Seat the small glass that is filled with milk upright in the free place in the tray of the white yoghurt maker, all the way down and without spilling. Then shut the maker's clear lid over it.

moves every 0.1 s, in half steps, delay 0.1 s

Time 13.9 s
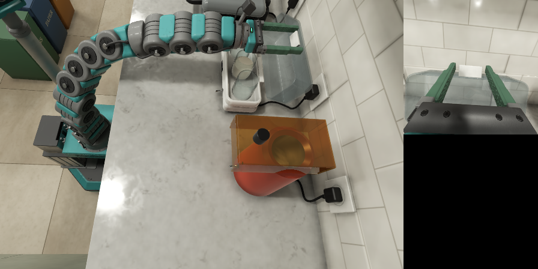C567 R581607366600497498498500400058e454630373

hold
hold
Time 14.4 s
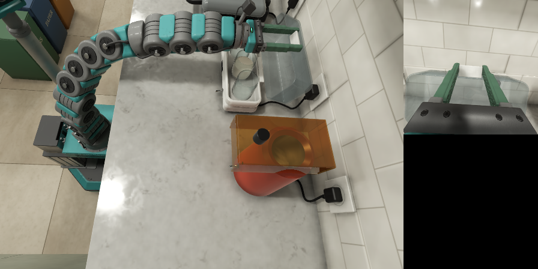C567 R581607366600497498498500400050e453630373

hold
R498498497500500500500
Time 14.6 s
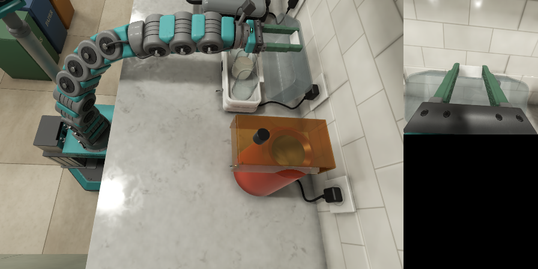C567 R581607366600497498498500400050e453630373

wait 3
Re504508507
hold
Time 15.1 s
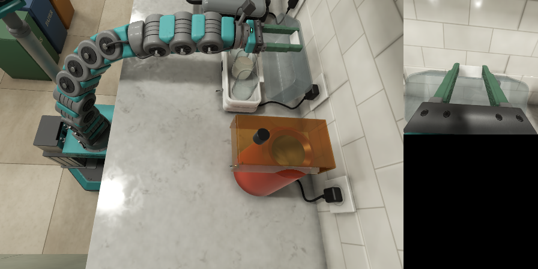C567 R581607366600497498498500400050e454630373

Re504512507
hold
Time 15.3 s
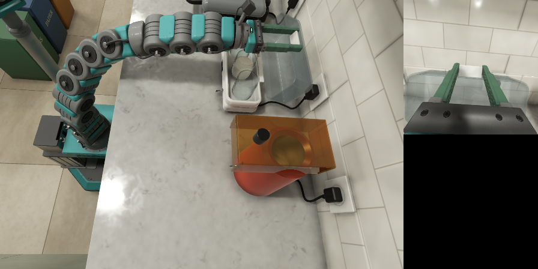C567 R581607366600497498498500400050e454631374

Re507516507
hold
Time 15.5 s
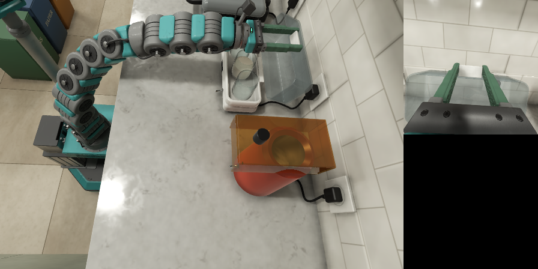C567 R581607366600497498498500400050e455632374

Re507514507
hold
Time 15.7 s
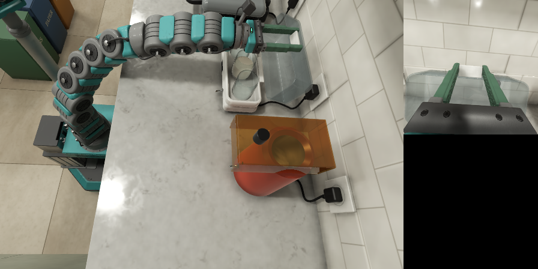C567 R581607366600497498498500400050e455633375

Re506514506
hold
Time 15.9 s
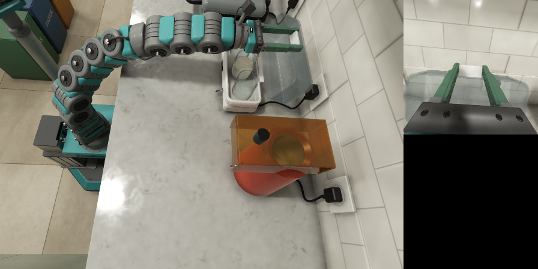C567 R581607366600497498498500400050e456634375

Re509516506
hold
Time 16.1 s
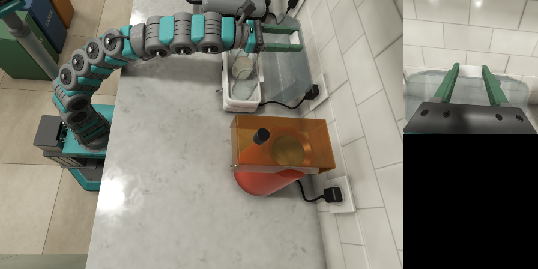C567 R581607366600497499499500400050e456636376

Re507514507
hold
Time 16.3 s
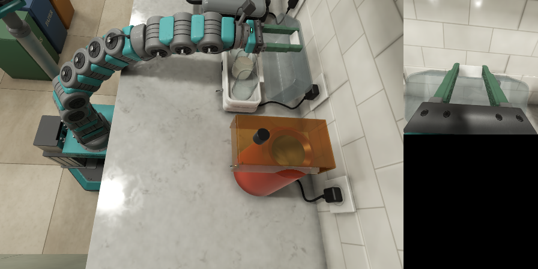C567 R581607366600497498498500400050e457637376

Re509512506
hold
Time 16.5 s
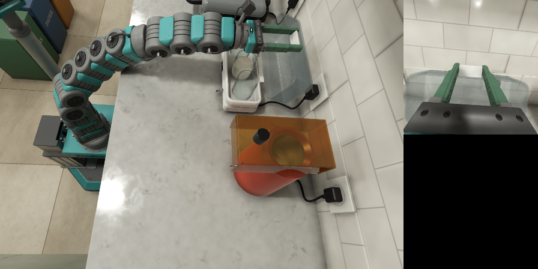C567 R581607366600497498498500400050e458638377

hold
hold
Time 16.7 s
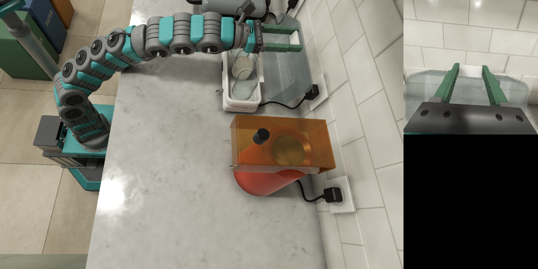C567 R581607366600497498498500400050e458638377

hold
hold
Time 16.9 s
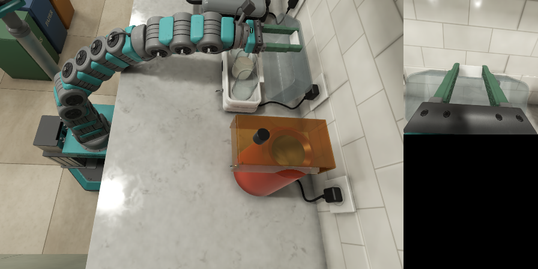C567 R581607366600497498498500400050e458638377

hold
R491496501501500502500
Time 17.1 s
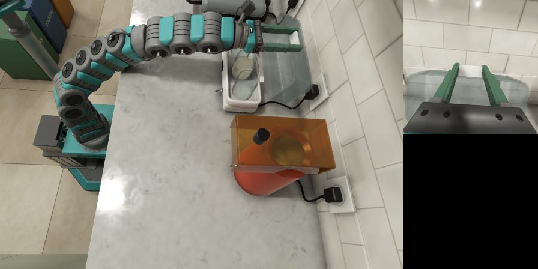C567 R581607366600497498498500400050e458638377

R482494502500498504500
R466490502500498507500
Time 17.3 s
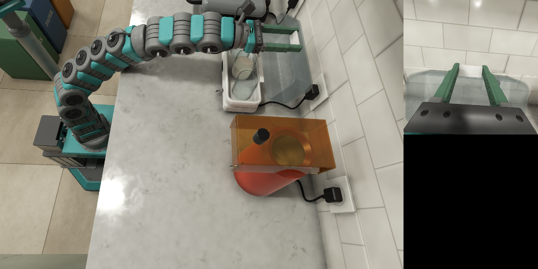C567 R580607366600498498498500400050e456637377

R452488501500500512500
R439490500500498516500
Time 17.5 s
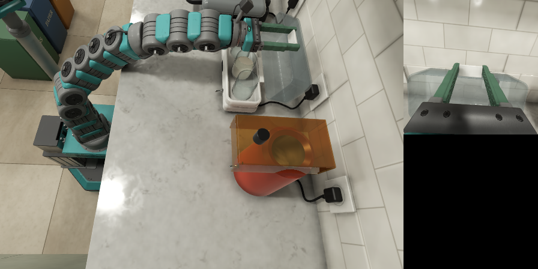C567 R576606366600501498498500400050e453634379

R430494501500498519500
R423502500501500521500
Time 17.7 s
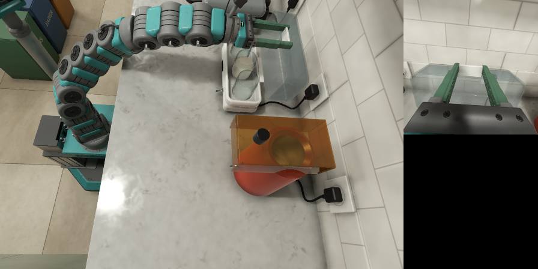C567 R568605367600509498498500400050e448631381

R426508501500500519500
R434510500500498516500
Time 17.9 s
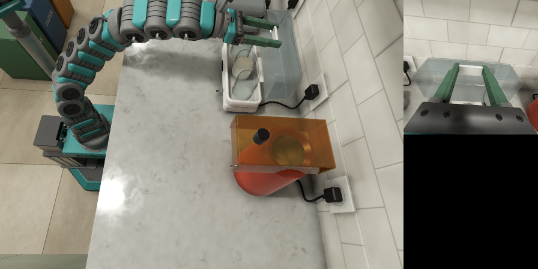C567 R562606367599514498498500400050e442629384

R448514499500500516500e474490518
R462508500500500512500
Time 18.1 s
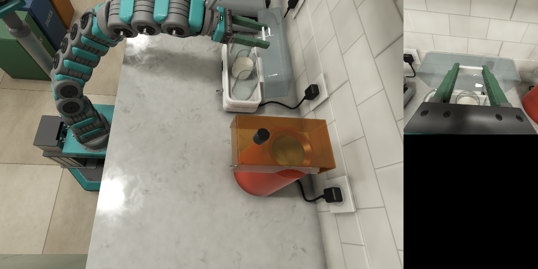C567 R555608367598520498498500400050e439628386

R476506498
R486500499502498503500
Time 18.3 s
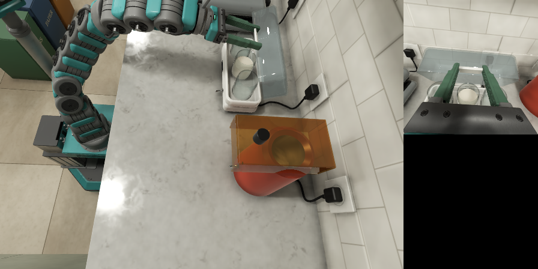C567 R552609367597523498498500400050e437628388

R493496500501498502500
hold
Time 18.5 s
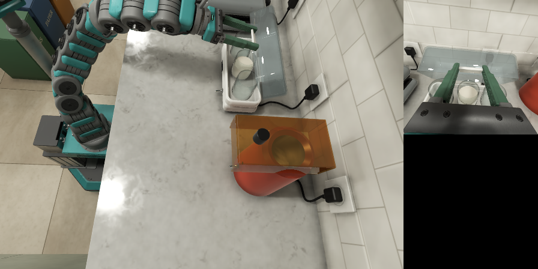C567 R552610367597525498498500400050e437627387

hold
R490498499501498502500
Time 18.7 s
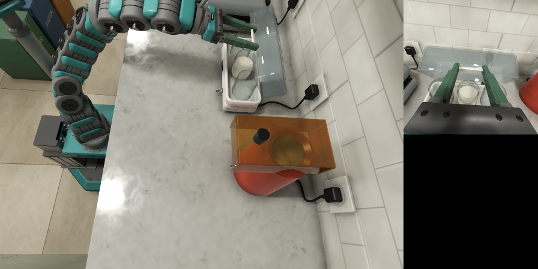C567 R552610367597525498498500400050e437627387

R483504499501498506500
R471514499501500513500
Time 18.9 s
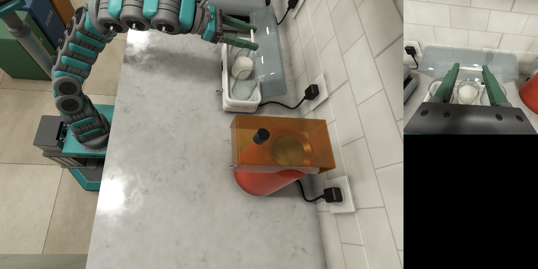C567 R551610367597525498498500400050e437627388

R460524499502500518500
R451538500501500525500
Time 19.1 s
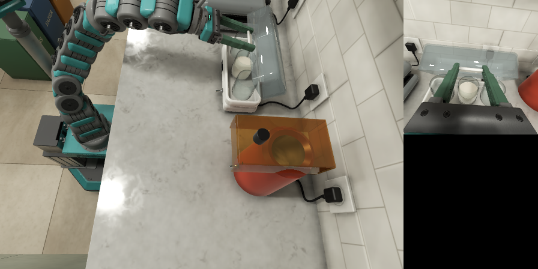C567 R548612367595531498498500400050e435626388

R443554499503500531500
R446566500503500536500
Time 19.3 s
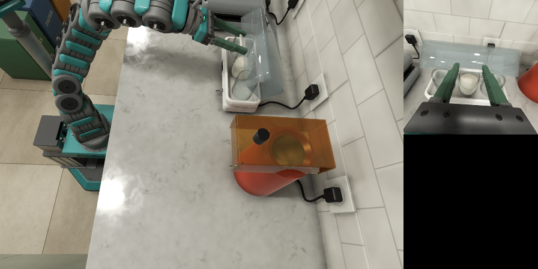C567 R542617367592539498498499400050e433625390

R455570499503500536500
R467566499504498533500
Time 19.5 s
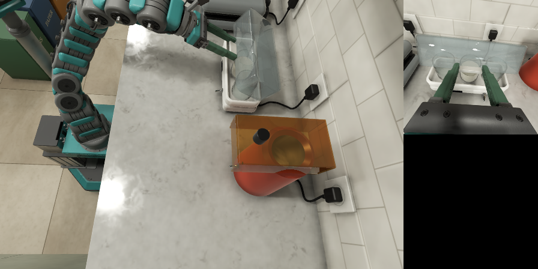C567 R537625367586550498498499400050e432625390

R476556498501498528500e516500492
R485542498501498521500
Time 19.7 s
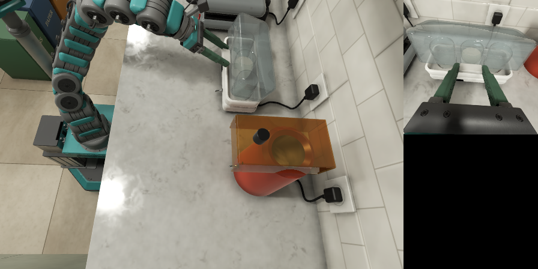C567 R534632367580559498498500400050e434625390

R492532498500498516500
R495520499502498511500
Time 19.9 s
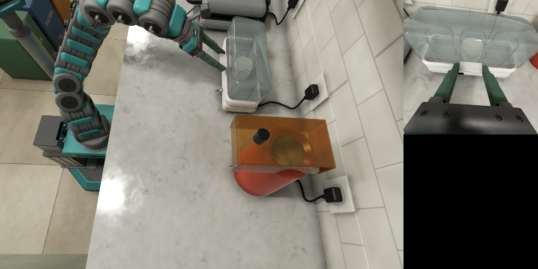C567 R533637368576565498498500400050e435626390

R496514498502498508500
hold
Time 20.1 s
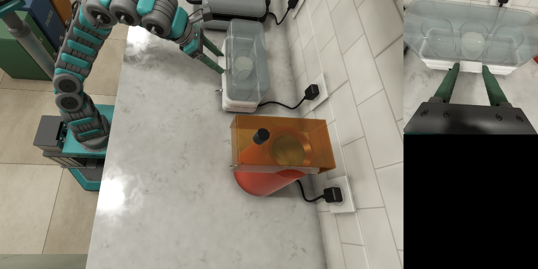C567 R533639368574567498497500400050e436626389

hold
R496500498501498502512
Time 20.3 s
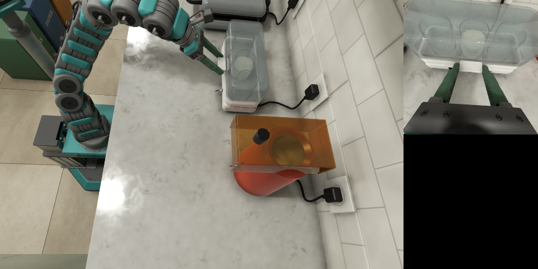C567 R533639368573568498498500400050e436626389

hold
hold
hold
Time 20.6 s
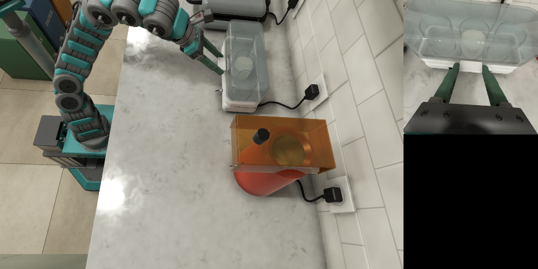C567 R533639368573568498498500400050e436626389

hold
R500498500500498500500
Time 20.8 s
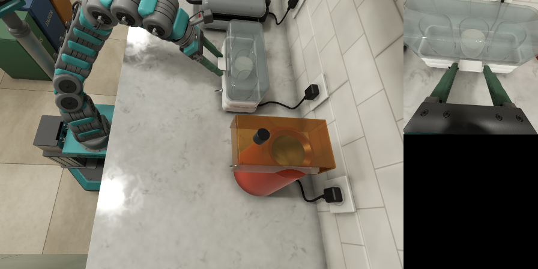C567 R533640367573568499498500400062e436625388

R500498500500498500518
R493492500
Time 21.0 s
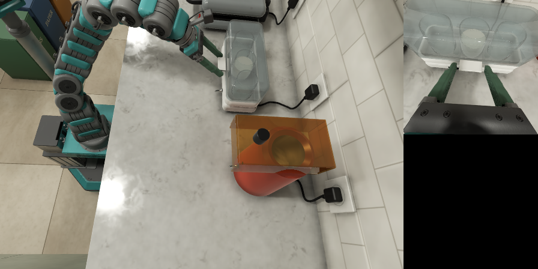C567 R533640368573568499499500400070e436625388

R483484499
R468472498
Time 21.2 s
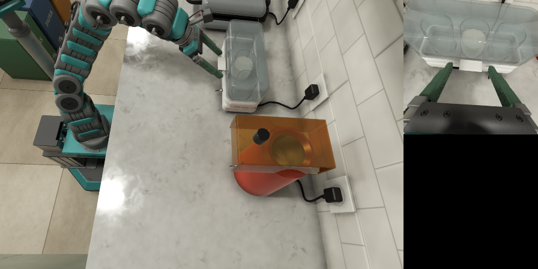C567 R531638368573568499499500400080e435625388

R457460498
R451454497
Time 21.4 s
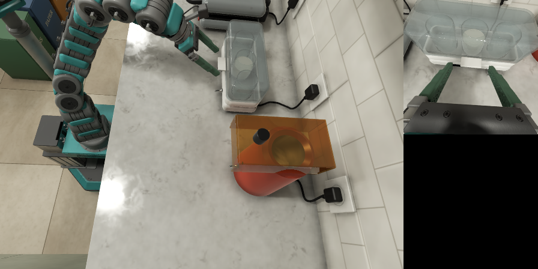C567 R525633368573568499499500400080e432622388

R451454497
R463468497500500500500
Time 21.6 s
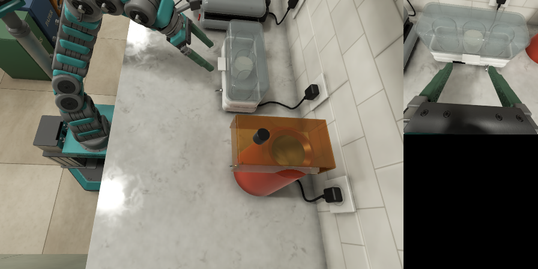C567 R521629368573568499499500400080e428620387

R477480497
hold
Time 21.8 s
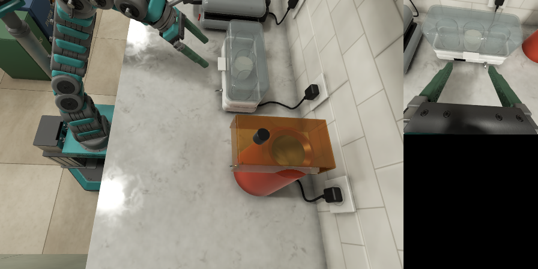C567 R519627368573568499499500400080e426619386

R498496497
hold
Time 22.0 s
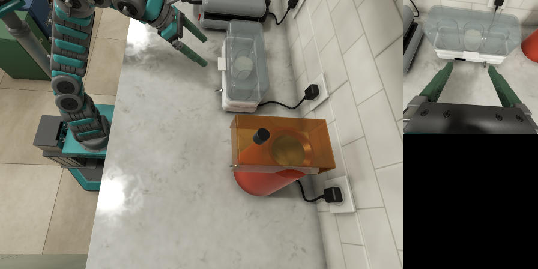C567 R519627368573568499499500400080e426618386

hold
hold
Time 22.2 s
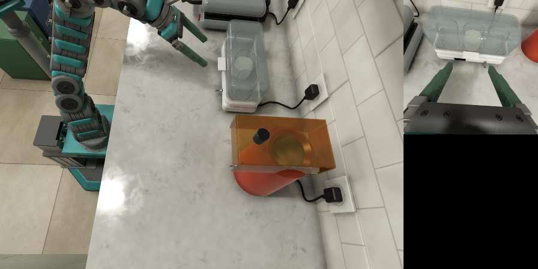C567 R519627368573568499499500400080e426618386

hold
hold
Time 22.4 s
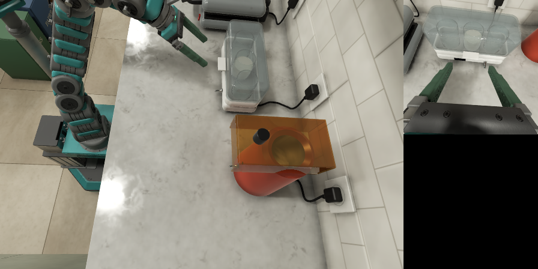C567 R519627368573568499499500400080e426618386

hold
hold
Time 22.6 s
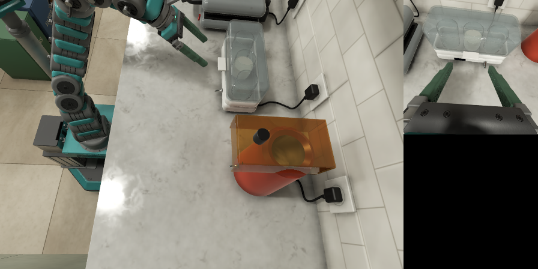C567 R519627368573568499499500400080e426618386

hold
hold
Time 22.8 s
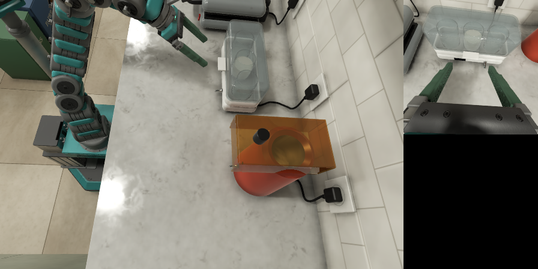C567 R519627368573568499499500400080e426618386

done
